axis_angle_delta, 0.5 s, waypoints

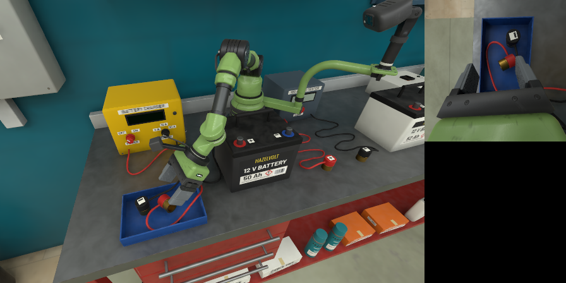R 487 -14 994, 55 -37 -74, -56 -83 0, 72. Camera 722 237 1405, -68 -38 -63, -48 88 -2

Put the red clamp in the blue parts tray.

position: -1.6 1.0 4.4; rotation: 0.19 -0.98 0.01 0.1
